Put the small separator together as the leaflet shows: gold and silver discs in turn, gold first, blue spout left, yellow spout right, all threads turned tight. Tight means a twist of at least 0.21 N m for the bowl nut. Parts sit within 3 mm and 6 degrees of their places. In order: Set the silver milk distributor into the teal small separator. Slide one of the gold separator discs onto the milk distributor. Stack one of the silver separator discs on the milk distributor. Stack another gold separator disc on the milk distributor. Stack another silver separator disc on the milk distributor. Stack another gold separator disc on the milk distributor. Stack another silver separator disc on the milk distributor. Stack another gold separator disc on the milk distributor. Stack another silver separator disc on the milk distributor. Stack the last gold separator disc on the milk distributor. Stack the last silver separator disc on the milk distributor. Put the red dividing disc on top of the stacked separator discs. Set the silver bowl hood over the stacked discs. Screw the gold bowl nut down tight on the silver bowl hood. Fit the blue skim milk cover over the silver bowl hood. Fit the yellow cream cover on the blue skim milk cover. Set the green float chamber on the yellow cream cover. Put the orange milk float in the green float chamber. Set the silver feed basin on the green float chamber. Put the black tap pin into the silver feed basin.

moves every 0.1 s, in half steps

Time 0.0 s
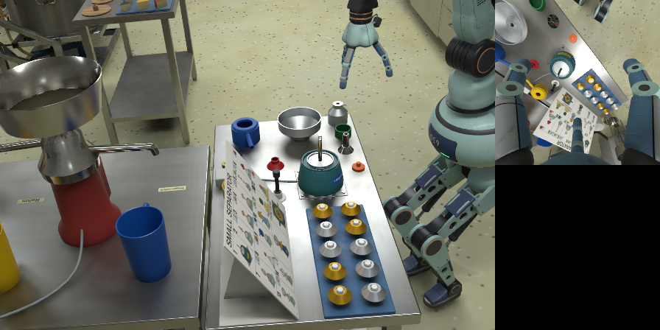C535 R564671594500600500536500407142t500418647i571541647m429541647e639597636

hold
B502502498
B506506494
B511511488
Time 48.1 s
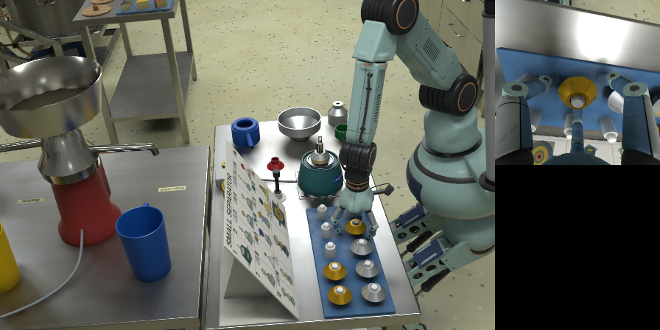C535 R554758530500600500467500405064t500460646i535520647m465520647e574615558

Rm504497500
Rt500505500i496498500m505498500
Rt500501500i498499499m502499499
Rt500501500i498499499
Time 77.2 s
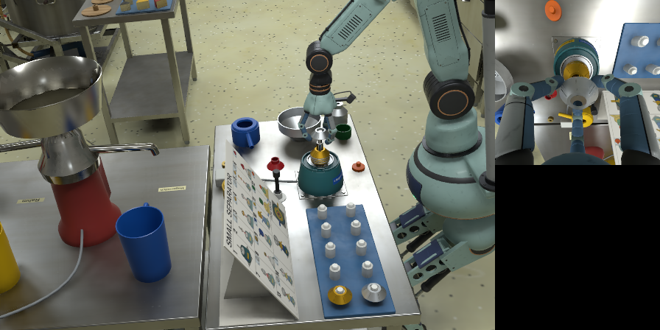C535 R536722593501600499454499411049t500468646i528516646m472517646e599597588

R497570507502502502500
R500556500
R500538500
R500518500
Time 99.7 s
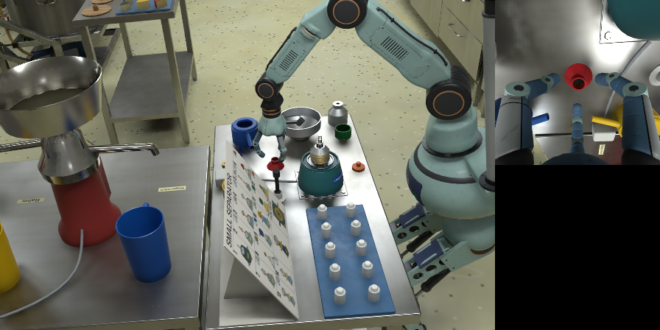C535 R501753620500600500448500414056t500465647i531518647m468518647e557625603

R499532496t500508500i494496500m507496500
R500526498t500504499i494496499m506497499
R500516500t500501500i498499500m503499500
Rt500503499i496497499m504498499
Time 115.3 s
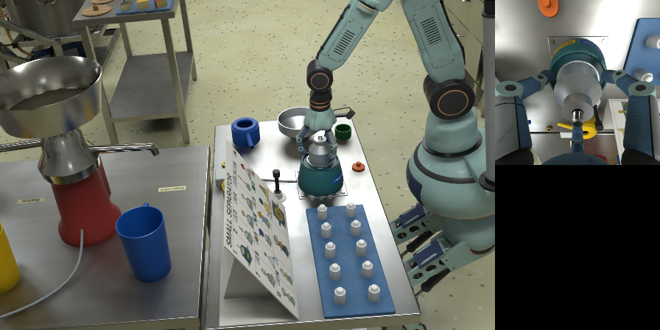C535 R536733593500600500453500412084t500450646i543525647m457525647e589601588

R500488500
R500466500
R492442503
R479424509
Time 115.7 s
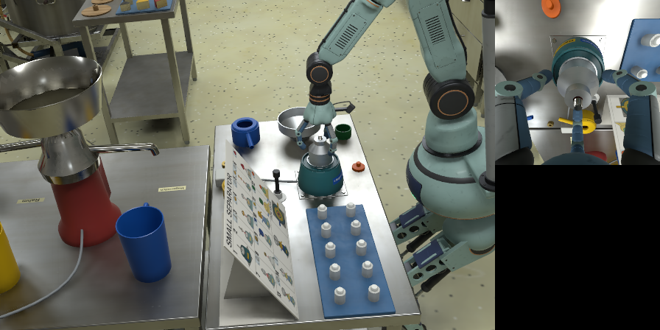C535 R536725593500600500453500412085t500449646i543525647m457525646e595599588

R456434517
R430466530
R411498537500502498500
R401516540
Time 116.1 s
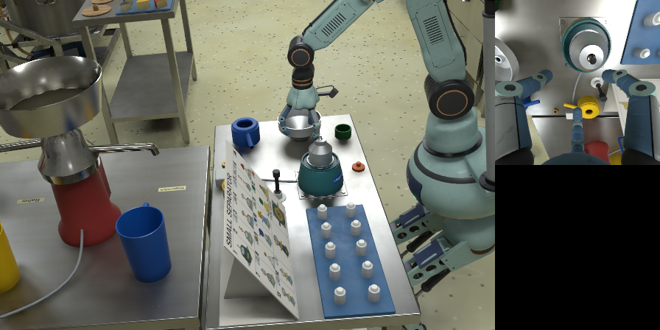C535 R522717599501600500452500412085t500449646i543525647m457525646e589601590

R401524540500502502500
R403526540500502502500
R403526540500502502500
R401528540500502502500
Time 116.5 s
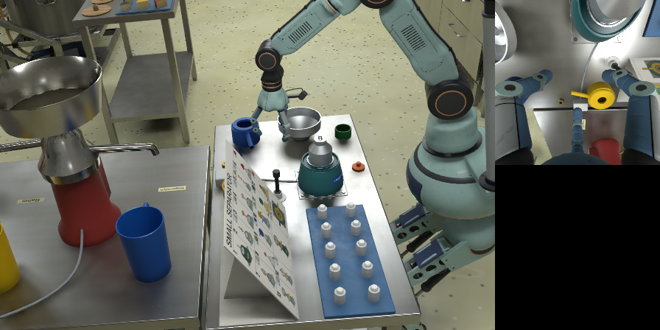C535 R500722607501600500451500413085t500449646i543525647m457525646e571611594

R404528542
R404526542500502502500
R401528540
R405534538500502502500
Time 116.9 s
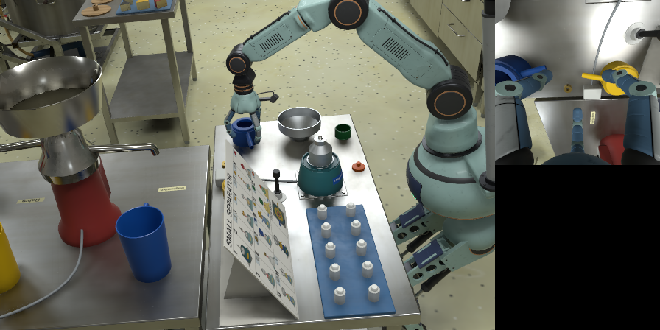C535 R479728616501600499450500413085t500449646i543525647m457525646e555627600

R411546537
R420562533502502502500
R439580524
R458592515
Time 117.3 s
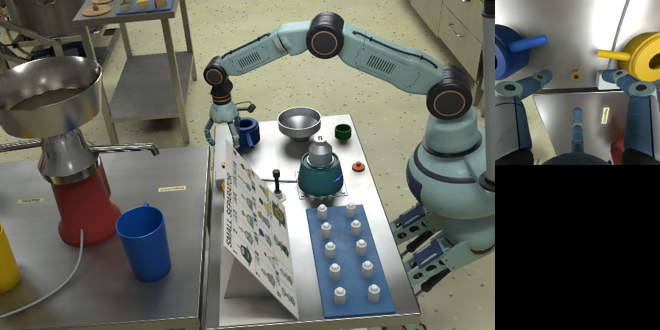C535 R462741623502600500449501414085t500449646i543525647m457525646e541649605

R477582510501502504500
R490558504
R498532500500500502500
hold
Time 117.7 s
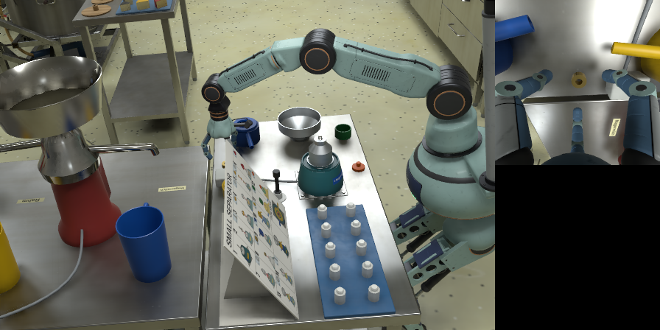C535 R459754624500600500448500414085t500449646i543525647m457525646e538659606

hold
hold
R500500500
hold
hold
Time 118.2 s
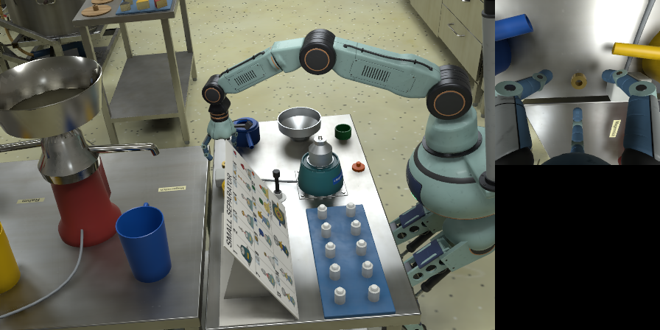C535 R459754624500600500449500414085t500449646i543525647m457525646e538659606

R500516498t500512500i490494500m510494500
R497530496
R498534498t500512500i490494500m510494500
R500526500t500512500i489494500m510494500
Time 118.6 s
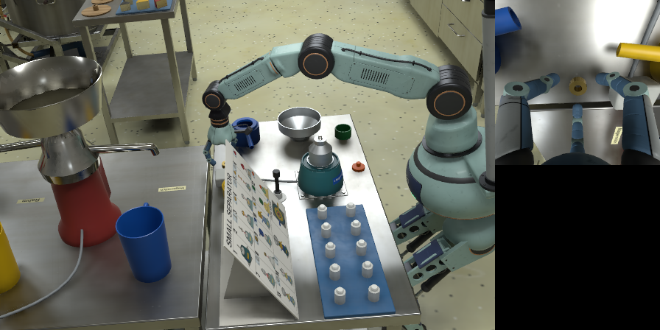C535 R459760624500600500449500414062t500462646i534520647m466520647e536662606

R500514500t500511500i490494500m510494500
Rt500503499i495497499m505497499
Rt500503500i497498500m503498500
Rt500502500i497498499m502499499
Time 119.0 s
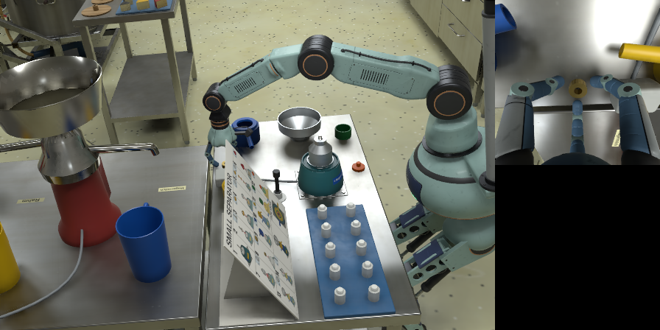C535 R459761624500600500449500414046t500469646i526515646m473515646e536663606

Rt500507499i493496498m507496498
Rt500501500i498499500m502499500
Rt500503501i498499501m502499501
Rt500510501i492496501m507496501
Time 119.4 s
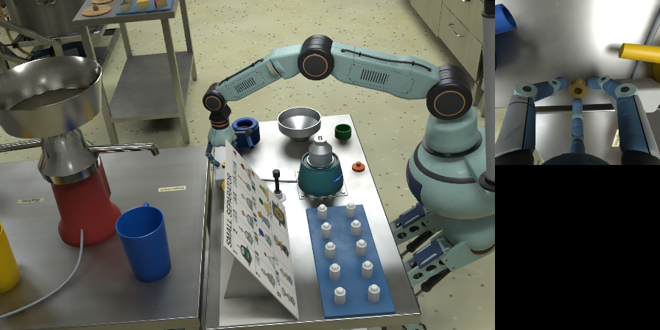C535 R459761624500600500449500414038t500473647i523513646m476514646e536663606

Ri491495501m509495501
Rt500502499i498499499m503498499
Rt500506496i491495495m508495495
Rt500513493i483490489m516491490
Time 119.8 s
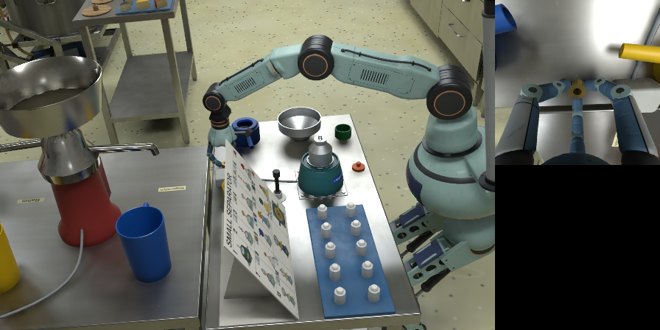C535 R459761624500600500449500414024t500480646i517510646m483510645e536663606

R500498500t500518491i479487487m520489488
R502478500500494500500
R506452497500486500500t500516492i482488489m518489490
R517424493500474500500
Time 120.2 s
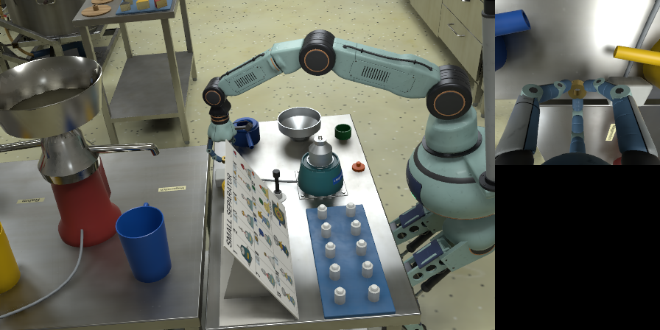C535 R460754624500600500455500411022t500481645i516510645m484510645e537659606

R532406487500462500500m517489490
R551408479500452500500t500518491i479486487m519488488
R568420471500448498500t500519490i479485486m520487487
R582434466500444498500
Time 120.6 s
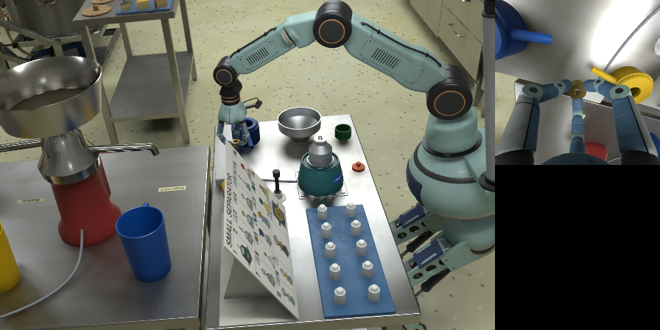C535 R472736619499600500490500401021t500481645i516510645m484509644e547637602

R589448463500438498500
R593456463500436498500
R595460460500436498500
R595460460500434498500
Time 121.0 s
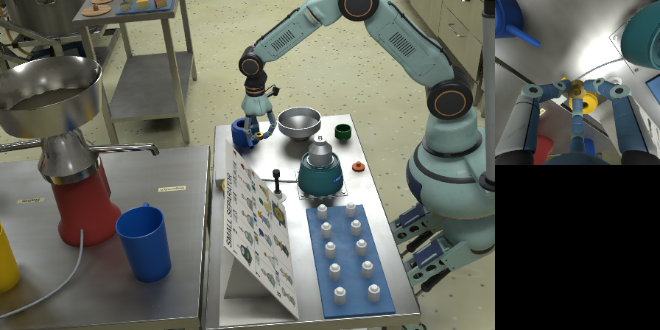C535 R493726610499600500537500407021t500481645i516510645m484509644e562618597

R595460460500434498500
R595460462500436498500
R595462462500438498500
R595462460500442498500
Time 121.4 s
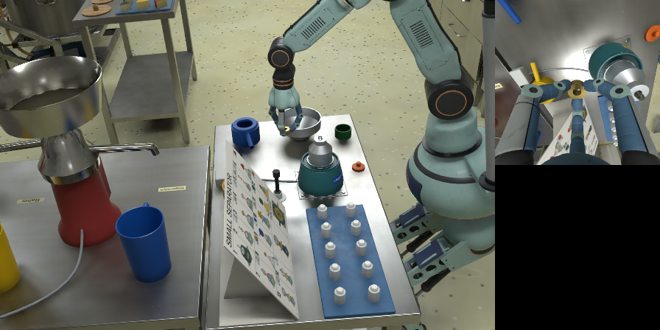C535 R513718602499600500576501434021t500481645i516510645m484509644e581605591

R595460460500446498500
R591460463500452498500
R585466464500460498500
R563484474500472498500i480484486m520487488
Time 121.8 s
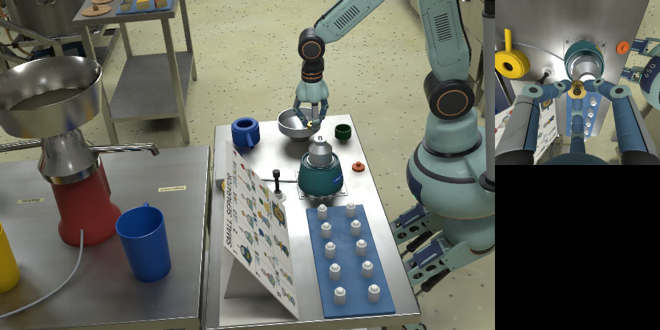C535 R533710594499600501593501463021t500481645i516510645m484509644e601597588

R538504484500482498500
R517520493500490498500
R506528497
R500520500
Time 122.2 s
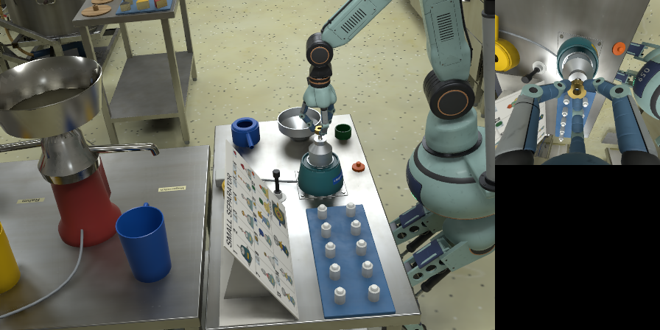C535 R536714593500600500595500469021t500481645i516509645m484509645e604596587

R500508500
Rm519486488
hold
hold
R498500500
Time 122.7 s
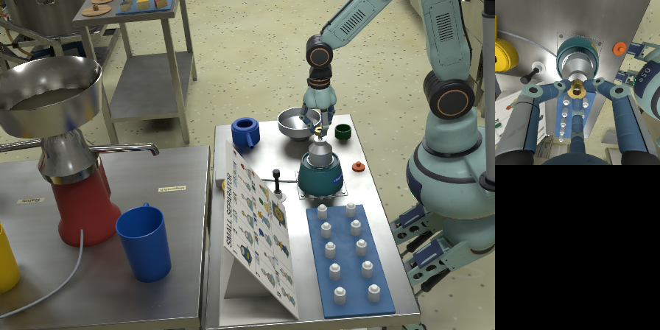C535 R536715593500600500595500469021t500481645i516509645m484509645e603597588

R500504500
R500508500
R500510500
R500510500
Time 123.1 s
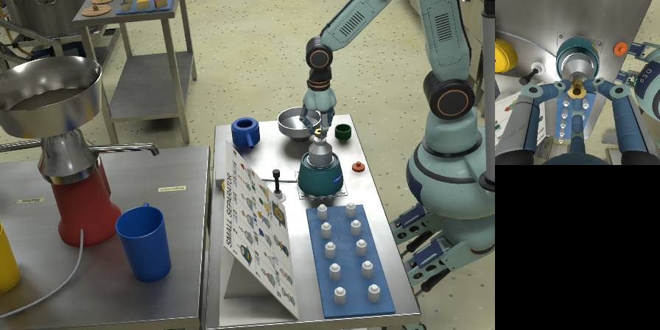C535 R536717593500600500595500469021t500481645i516509645m484509645e602597588

R500510500
R500498500
Rt500517492i484486490m515488491
hold
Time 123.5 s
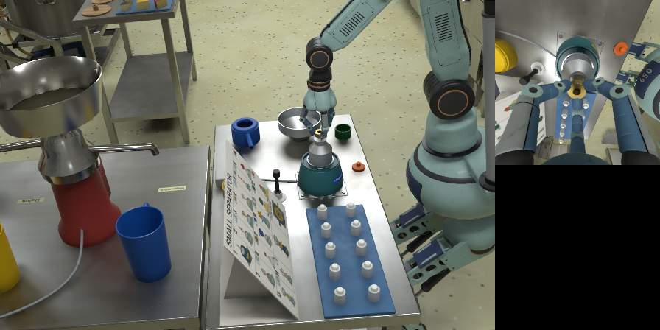C535 R536717593500600500595500469022t500481646i516509645m484509645e602597588

hold
Rt500517491i484486489
hold
hold
R500504502
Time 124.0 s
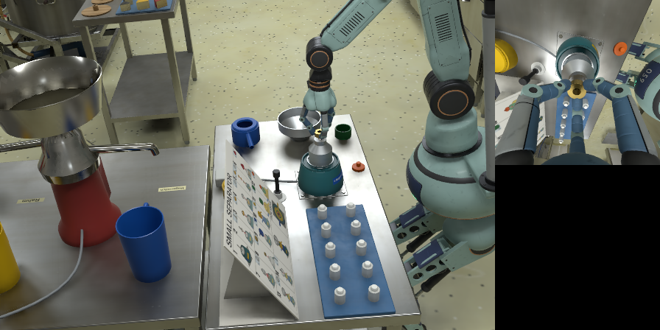C535 R536717593500600500595500469022t500480646i516509645m484509645e602597588

R500506502
R500500500t500519490i482485488m516486490
Rt500521489i480484487m518485488
hold
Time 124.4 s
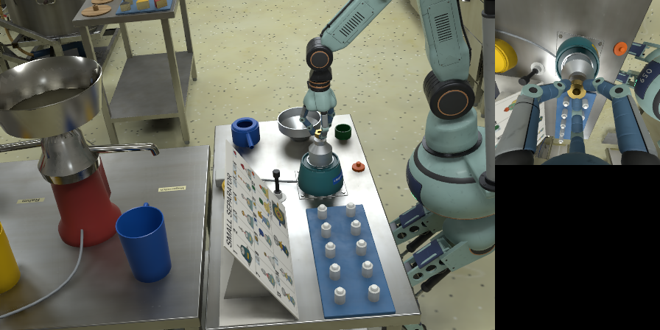C535 R536717593500600500595500469021t500480646i516508645m484508645e602597588

Ri481484487m518486488
Rt500520489
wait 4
R498502502
R498504502
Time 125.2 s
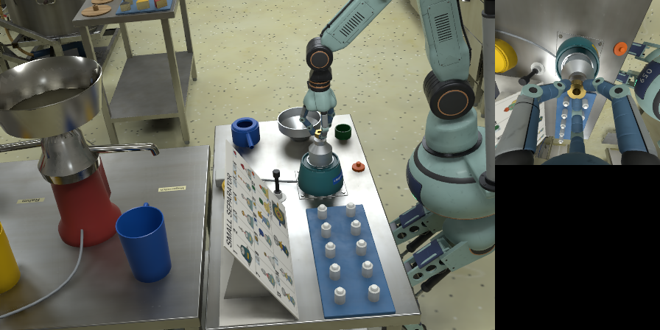C535 R536717593500600500595500469021t500481646i516509645m484508645e601597588

R500504500
hold
hold
hold
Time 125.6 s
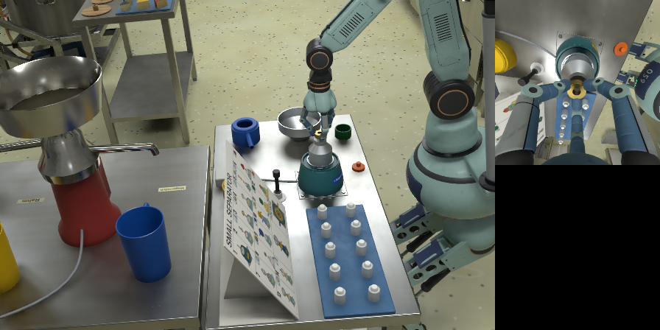C535 R536717593500600500595500469021t500480646i516509645m484508645e601597588

R498502502
R498504502
Rt500521489m517486489
R498502500
